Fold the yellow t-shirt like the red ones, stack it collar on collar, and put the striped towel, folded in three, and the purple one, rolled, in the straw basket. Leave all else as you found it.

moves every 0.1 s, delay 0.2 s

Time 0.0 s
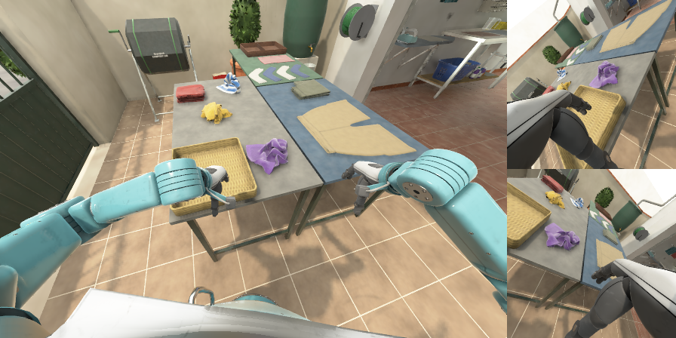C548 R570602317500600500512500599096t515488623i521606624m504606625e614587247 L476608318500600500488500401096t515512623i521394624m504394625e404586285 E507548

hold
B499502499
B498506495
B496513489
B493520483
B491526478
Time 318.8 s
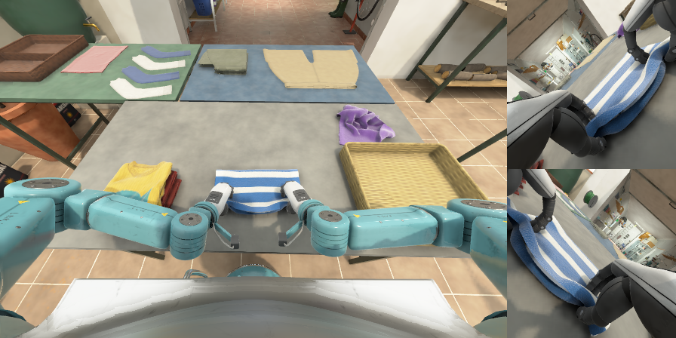C556 R527629303496598521483479596029t515523624i521567626m504568625e607581270 L479629302504598521483521404029t515476624i521432626m504432625e401578279 E500556

R500504502507500501500t500505500i500492499m500494500 L500503502506500499500t500495500i500507500m500506500
R500504501507500501500t500505500i500492499m500494500e500503497 L500504502507500499500t500495500i500508500m500506500e501503498
R500505502507500501500t500505500i500492499m500494499 L500504502507500499500t500495500i500508499m500506499e501503499
Rt500505500m500493499 Lt500495500i500509499m500507499
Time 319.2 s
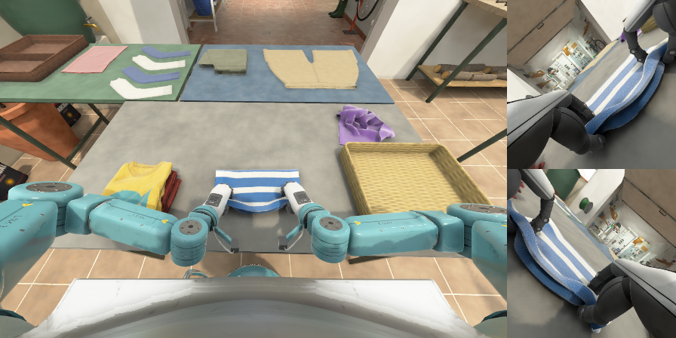C556 R527629304494596529483471594020t515526624i521560626m504563626e607583268 L479629303505596529483529406018t515471625i521438626m504437626e401580278 E500556

R500505503502500500500t500505500i500493500m500494500 L500505503t500495500i500509499m500507499
Rt500505500i500493499m500495500 L500505503501500500500t500500499i500506499m500507499
Rt501500500i500492499m500494500 Li500503498m500507499
Ri500492498m500493499 Lt500499499m501508498
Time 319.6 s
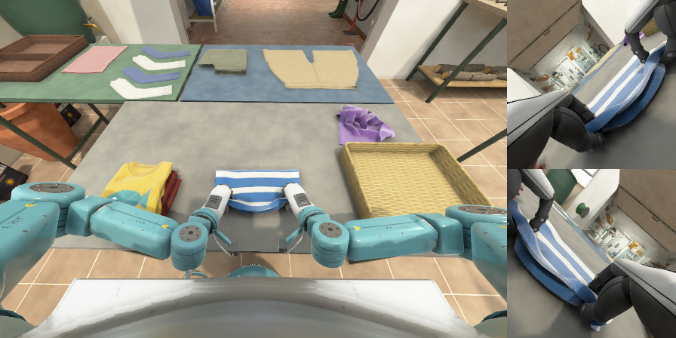C556 R527629305494594534483466592011t515530625i521555627m504557626e607583268 L480629303506594533484534407012t515470625i522443627m504442627e401580278 E500556

Ri500496499m500492499 Lt500489498i499510497m501504498
Rt501509498i499493497m500495497 Lt502474492i498519493m501508495
R501506501t502525492i497484493m501491494 Lt504462484i497527488m501513492
Rt504538485i496476488m501487492 Lt504460481i497528486m501514492
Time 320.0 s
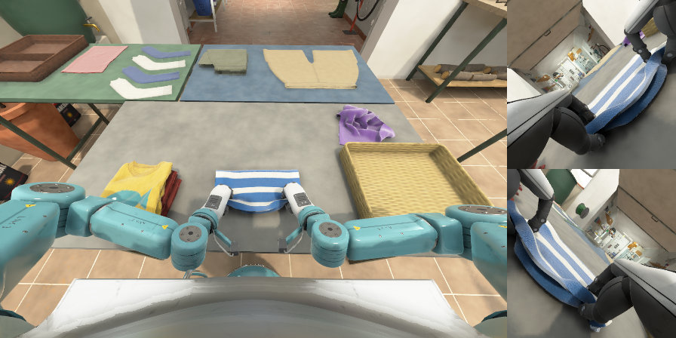C556 R527628305493594534483465592009t515528625i522551626m504553627e607583268 L480629303506594534484535408011t516470625i521445626m504444627e401581278 E500556

Rt505540482i495473486m501485492
Rt505540481
Rt505540481i495473485m501485492 Lm499514493
Lt504461481i497527486
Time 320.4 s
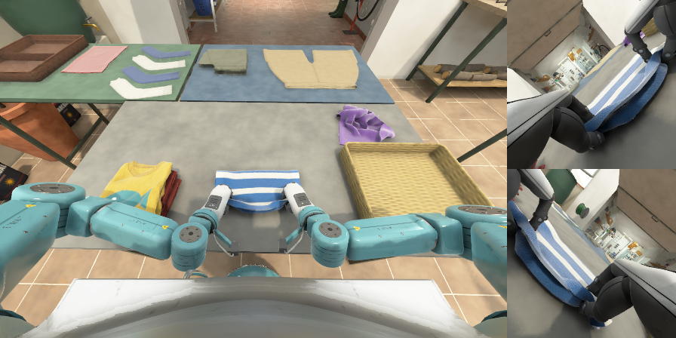C556 R527629305493594534483465592004t515531625i522549625m506553626e607583268 L480629303506594534484535408007t516468624i521448626m506444626e401581278 E500556

Lm499515493
Rm496486493
Lt505460480i497528485
Lm502515492
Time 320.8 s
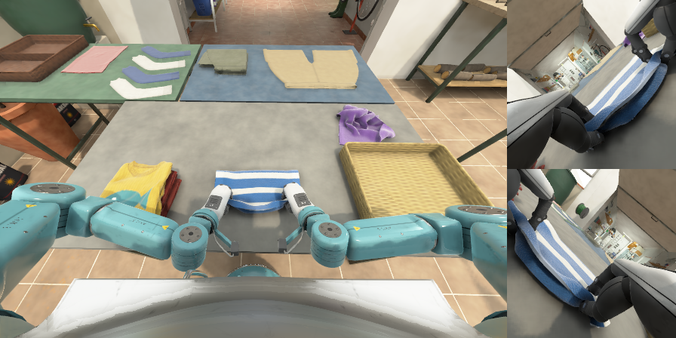C556 R527629305493594534484465592004t515531624i522549625m509552625e607583268 L480629303506594535484535408006t515468624i521448626m503445626e401581278 E500556

hold
hold
Lt505459480
hold
hold
Li497528485
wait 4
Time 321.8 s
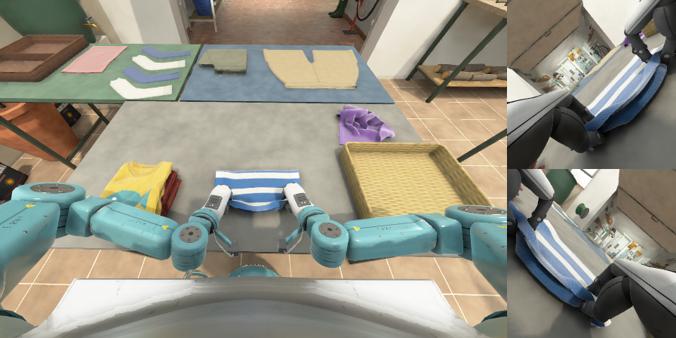C556 R526629305493594534483465592004t515531624i522549625m507552626e607583268 L480629303506594535484535408006t515468625i521449626m501446625e401581278 E500556

R501502501 L499502502
R501499502 L499499502
R501495503t505540480m498485492 L499495503
R501491503 L499491503
R500487504 L500487504
R500485506t506541481 L500485506
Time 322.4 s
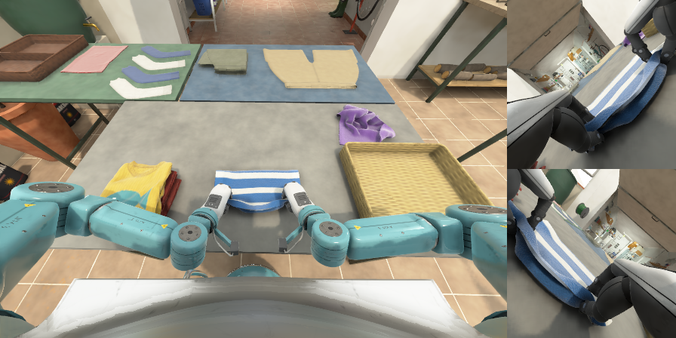C556 R527627305494594534483466592004t515531624i522549625m506552626e607583268 L480627304506594534483534408005t515468625i521449626m501447625e401580278 E500556

R500484509t506541480 L500484509
R500483512m503485492 L500483511e499488508
R500482513 L500482513e499487509
R500483513 L500482513e499488508
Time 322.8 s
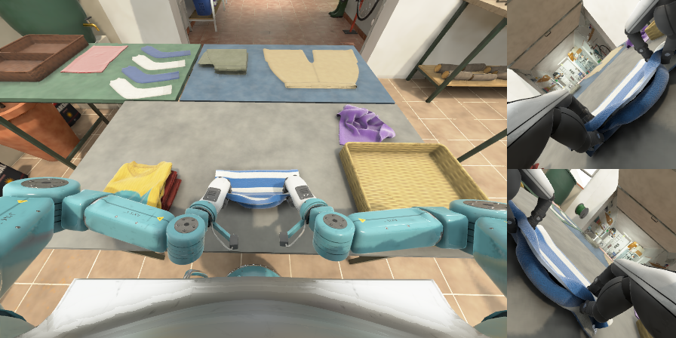C556 R527622307494594534483466593003t514531624i521549625m502551626e608581269 L480622306506594534484534408005t515468625i521449626m501447625e400578280 E500556

R500482513 L500483513e498489507
R500483512 L500483512e499489506
R500487510 L500486510e499491504
R500490507 L500491506e499493503
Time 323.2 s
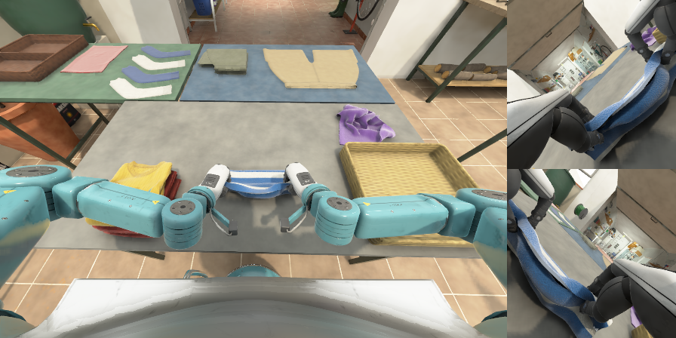C556 R527614313494594534483466592003t514531624i521549625m502551626e608577273 L480614311506594534484534408005t515468625i521449626m501447625e400572283 E500556

R500495503 L500495504
hold
L500500500
hold
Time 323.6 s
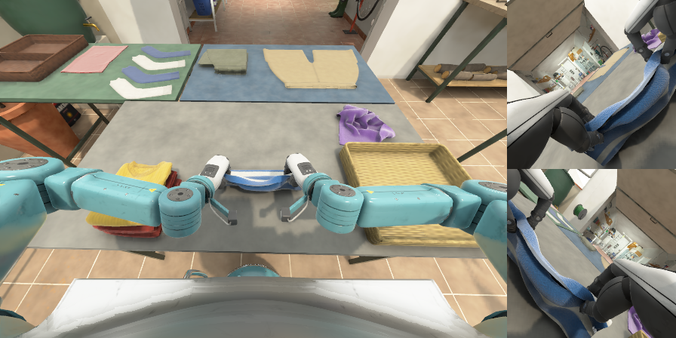C556 R527610316494594534483466592003t514531624i521549625m502551626e608574275 L480610315506594534484534408005t515468625i521449626m501447625e400569285 E500556

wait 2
R501498502 L500498502
R501495505 L501495505
R502490509501500500500 L502490510
R503485513e503488506 L503485514501500500500
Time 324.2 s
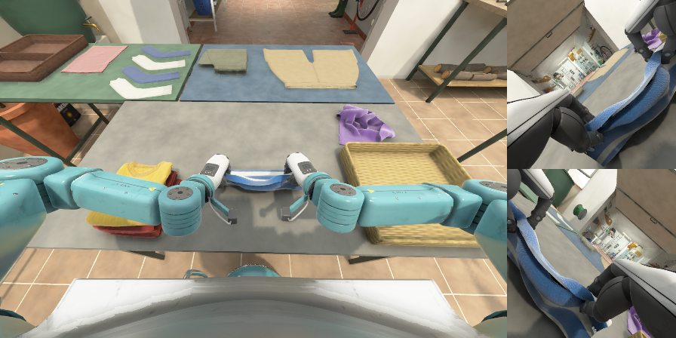C556 R527609317494594534483466592003t514531624i521549625m502551626e608574275 L480609315506594534484535408005t515468625i521449626m501447625e400569285 E500556

R504481517501500500500e504484508 L503481517502500500500
R504478519502500500500 L504478519
R504477520 L504477520502500499500
R504477519502500501500 L504476521
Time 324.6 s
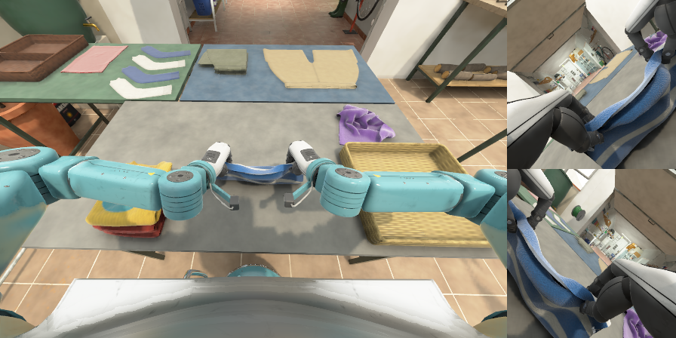C556 R528602323494593535483464592003t514531624i521549625m502551626e609570278 L481602321506593535484536408005t515468625i521448626m501447625e400566287 E500556

R504476519502500501500m503485491 L503476520502500500500
R505476519502500500500 L504476519503500500500e504484508
R504475519503500500500t506542480 L504476519503500499500
R504475518503500501500 L504476518502500499500
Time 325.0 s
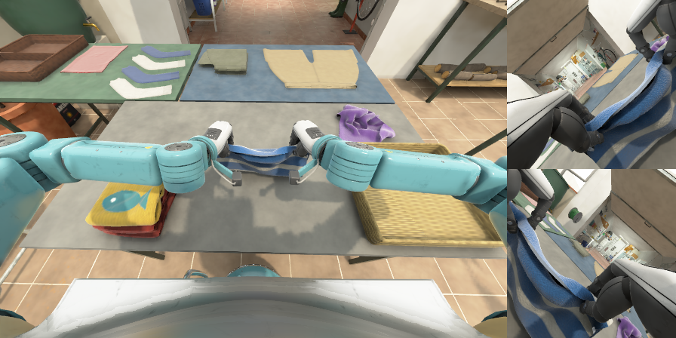C556 R530592331493592537484462591003t514531624i521549625m503551626e610564280 L482592330506592538484538409005t515468625i521448626m501447625e401560290 E500556

R504478515502500501500e503486504 L504478516502500500500
R503482513502500500500e502487504 L503481514502500500500t505459480
R502487510502500500500t506541480 L502486510502500499500
R501492506 L501492506
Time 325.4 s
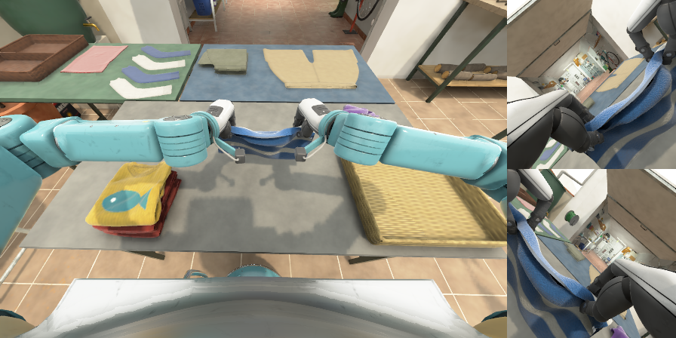C556 R532581339493591541484459590003t514532624i521549625m504552626e611557282 L484581338507591541484541410005t515468624i521448626m501447625e403553293 E500556

R501496502 L501496503501500500500
hold
Lm504514493
hold
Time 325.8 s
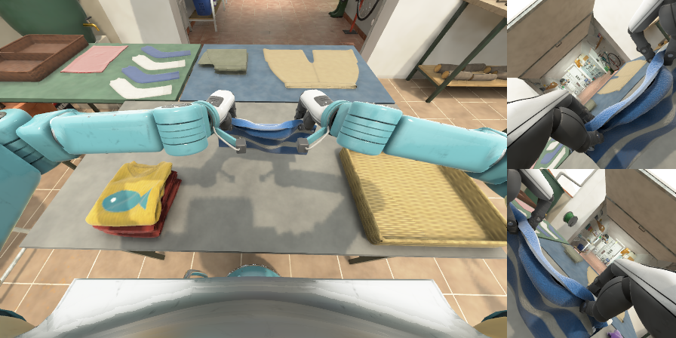C556 R532579340492591542484458589003t514532624i521549625m504552626e611556282 L485579340507591542484542411005t515468624i521448626m501447625e404552294 E500556

hold
Lm498515492
B500495500
B500487500
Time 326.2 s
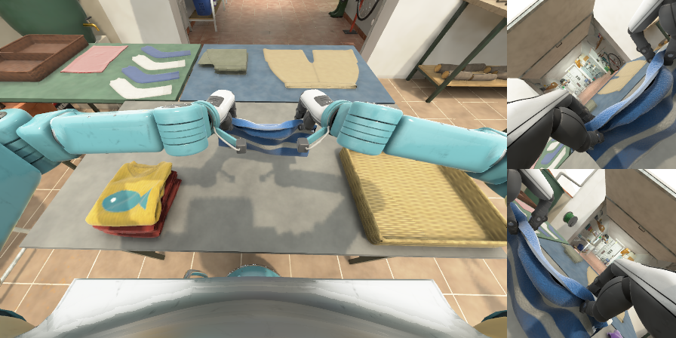C556 R532579340492591542484458589003t514532624i521549625m504552626e611556282 L485579340507590542484543411005t516467625i521448626m509447626e404552294 E500556

B500478500
B500470499
B500462499
B500455499
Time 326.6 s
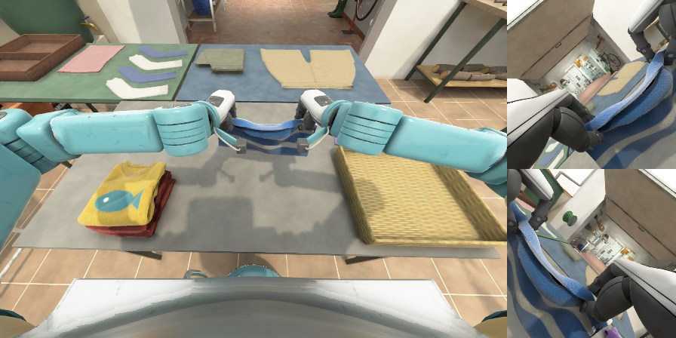C556 R532579340493591542484458589003t514532624i521549625m504552626e610556282 L485579340507590542484543411005t516467625i521448626m509447626e402553294 E500556

L501500500 B500449499
B500444499
B499439499
B499436499
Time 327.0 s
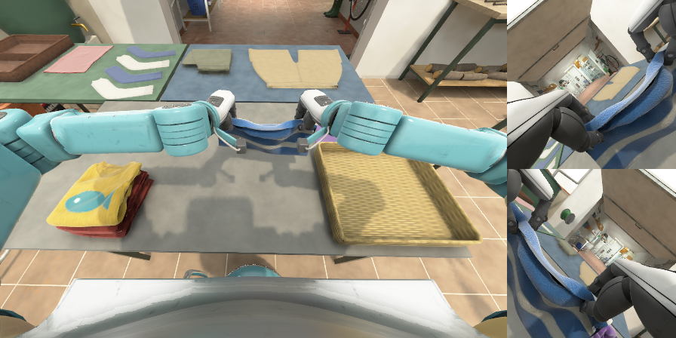C556 R532579340492591542484458589003t514532624i521549625m504552626e608556282 L485579340507590542484543411005t516467625i521448626m509447626e401553294 E500556

B500433499
B500432499
B500432499
B500433499
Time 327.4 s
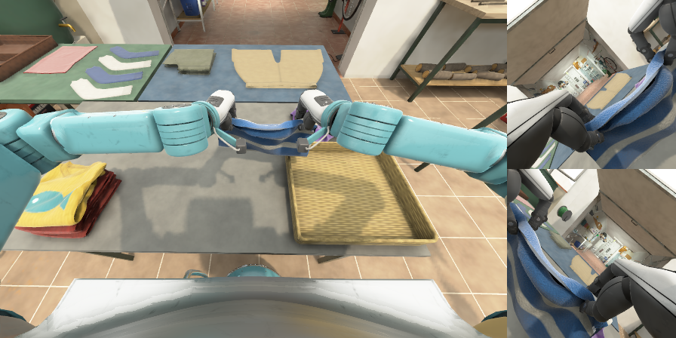C556 R532579340492591542484458589003t514532624i521549625m504552626e607556282 L485579340507590542484543411005t516467625i521448626m509447626e400553294 E500556

B499434499
B499437499
B500442499
B500447499
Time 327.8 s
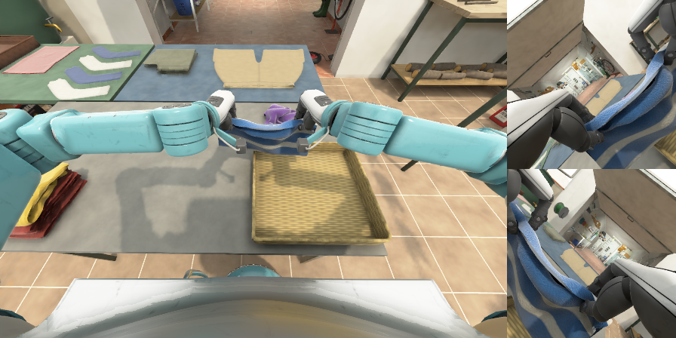C556 R532579340492591542484458589003t514532624i521549625m504552626e608556282 L485579340507591542484543411005t516467625i521448626m509447626e400553294 E500556

B500452499
B500459499
B500466499
B500474500
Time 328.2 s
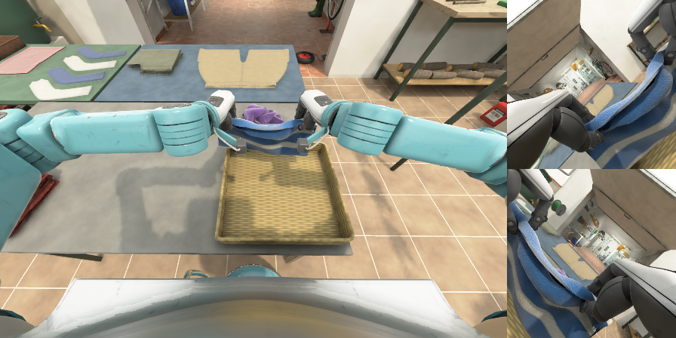C556 R532579340492591542484458589003t514532624i521549625m504552626e609556282 L485579340507590542484543411005t516467625i521448626m509447626e401553294 E500556

B500483500
B500491500
hold
hold
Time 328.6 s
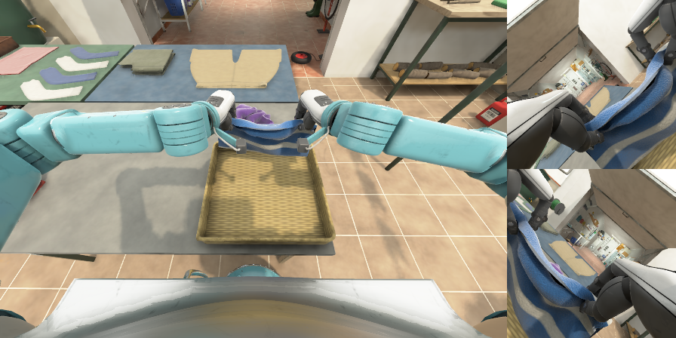C556 R532579340492591542484458589003t514532624i521549625m504552626e610556282 L485579340507591542484543411005t516467625i521448626m509447626e403553294 E500556

hold
hold
hold
hold
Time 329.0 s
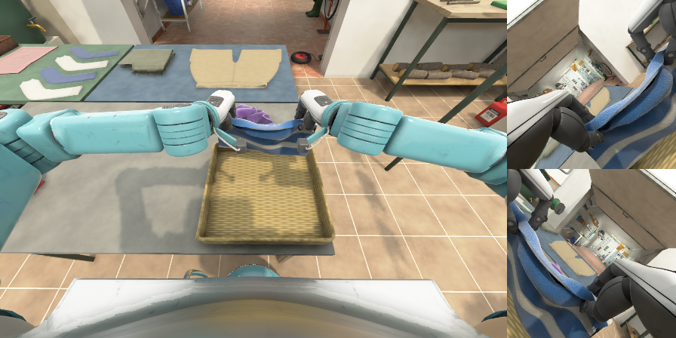C556 R532579340492591542484458589003t514532624i521549625m504552626e611556282 L485579340507590542484543411005t516467625i521448626m509447626e404553294 E500556

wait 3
R500504502 L500503501
R500508505499500500500 L500508503499500500500
R499514509498500500500 L500514505498500500500
R499518512497500499500 L500518506497500501500
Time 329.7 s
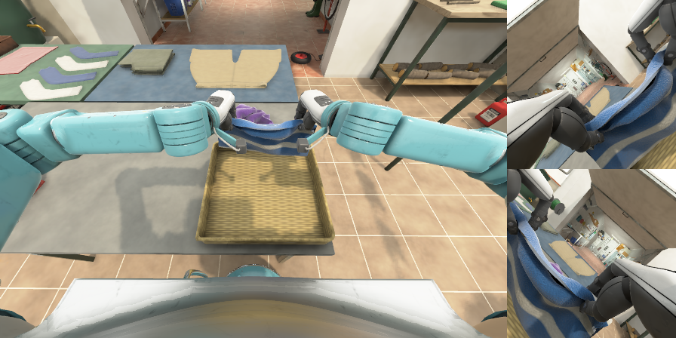C556 R532580341492591541484458589003t514532624i521549625m504552626e611557282 L485580340507591542484542411005t516467625i521448626m509447626e404553294 E500556

R499520512497500499500 L499520506497500501500
R499520510497500499500 L499520505497500500500
R499519506498500500500 L499520502497500500500
R499518502498500500500 L500518500e500505499
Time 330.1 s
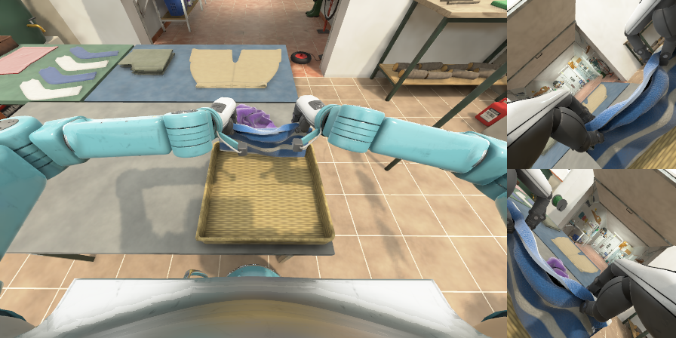C556 R532587345493592538484461591003t514532624i521549625m504551626e610559283 L485587342506592538484539409005t516467625i521449626m509447626e404556293 E500556

R500518499 L500518499498500501500
R501518497498500500500e500504498 L500517498
R501517493 L500516494498500500500
R500514490498500499500 L500514490498500500500
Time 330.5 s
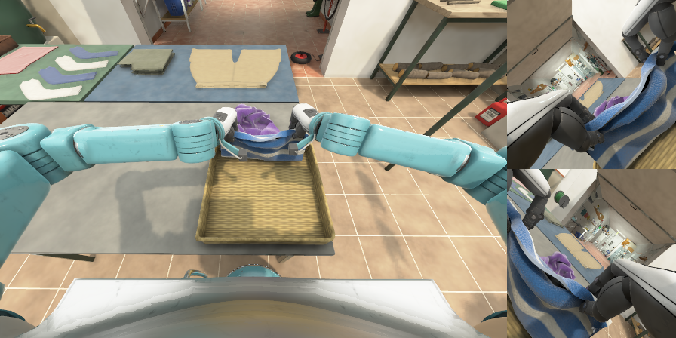C556 R531595346494593535484464592003t514532624i521549625m504551626e608562282 L484595342506593535484536408005t516468625i521449626m509447626e404558292 E500556

R500513485 L500514487
R500512482498500500500 L500513486498501500500
R501512481 L501512484
R501513481498500500500 L501512484498500501500
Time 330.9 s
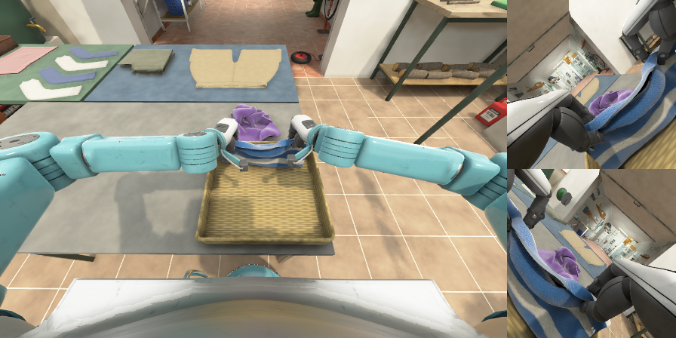C556 R531601342494594533483467593003t514532624i521549625m504551626e609564281 L485601339506594533484534407005t516468625i521449626m509447626e404562291 E500556

R500513482498500499500 L501513484
R500514483 L501514485498500500500
R500516484498500499500 L500515486498500500500e500506497
R500517485 L500517486e501506497
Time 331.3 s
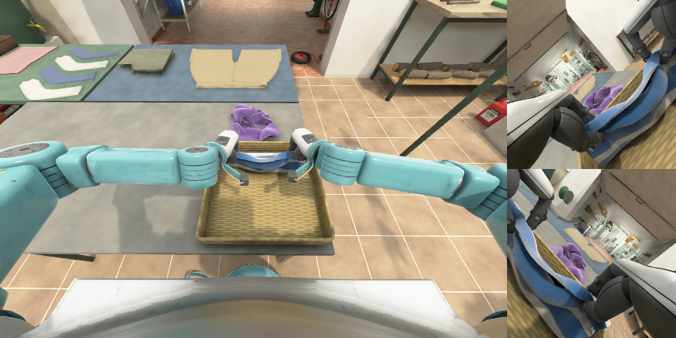C556 R532607334494595530484469594003t514532625i521549625m504551626e610567278 L485607332505595531483531406005t516468625i521449626m509447626e404566290 E500556

R501517486498500500500 L500517487498500501500
R501516486498500500500 L500516487
R500515488e501504496 L500515489498500500500
R500514491498500500500 L500514492
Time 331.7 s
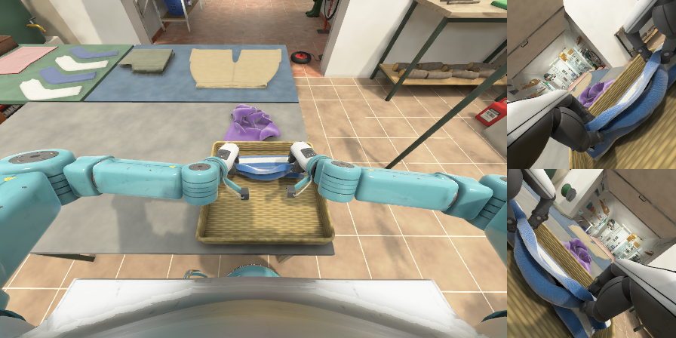C556 R532614327495596528483471594003t514531625i521549625m504551626e611571275 L485614326505596528483529406005t516468625i521449626m509447625e405569288 E500556

R500513494 L500514494498500500500
R500513494498500499500 L501513495
R500512494 L501512495498500501500
R500512495499500500500 L500511495
